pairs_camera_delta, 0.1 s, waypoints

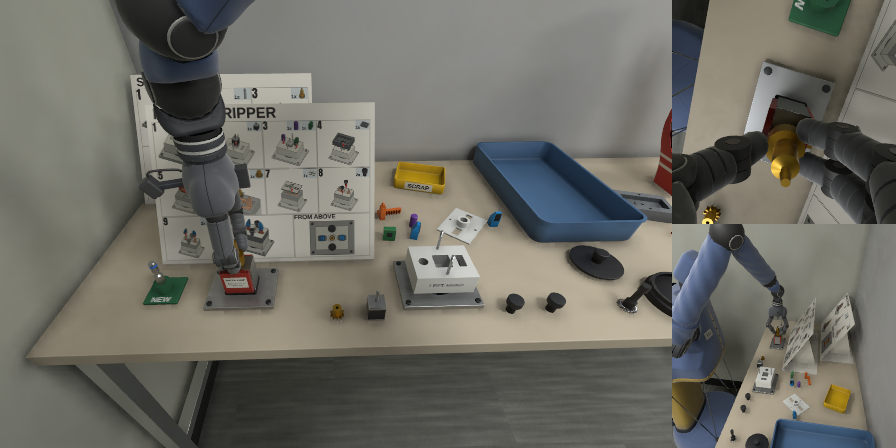R -171 46 515, -1 77 63, -26 -61 75, 21, tips 0 -24 176, 15 19 177, -15 21 177. Camera 461, 0 -77 -64

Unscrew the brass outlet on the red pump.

position x=+0 y=-1 z=+1 rotation rx=-0.1 ry=+14.0 rz=+11.6 grip=+7 thumb thumb_x=+0 thumb_y=-4 thumb_z=+0 index index_x=+0 index_y=+6 index_z=+0 middle middle_x=+0 middle_y=+5 middle_z=+0
